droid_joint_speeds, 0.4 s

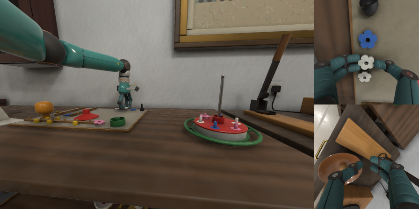R joints 131 66 -100 63 -56 68 134, 694 -243 160, 25 31 -92, 37 85 39, 15, tips 0 -17 145, 12 16 147, -12 16 147. L joints 87 79 -54 62 -91 90 -152, 579 509 17, -1 1 -100, -91 -40 0, 27, tips 0 23 129, 12 -21 130, -12 -21 130. Torso joints 366. Base. Head 31 10. Camera 172 48 145, 84 51 -17, 52 -85 0

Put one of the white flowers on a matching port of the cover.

[0.00, 0.00, 0.00, 0.00, 0.00, 0.00, 0.00, 0.88, 0.000, 0.000, 0.000, 0.000, 0.000, 0.000, 0.000, 0.000, 0.000, 0.21, -0.04, 0.04, 0.38, -0.01, 0.24, 0.44, 0.81, 0.000, 0.000, 0.000, 0.000, 0.000, 0.000, 0.000, 0.000, 0.000, 0.000, 0.000, 0.000, 0.000, 0.00, 0.00]
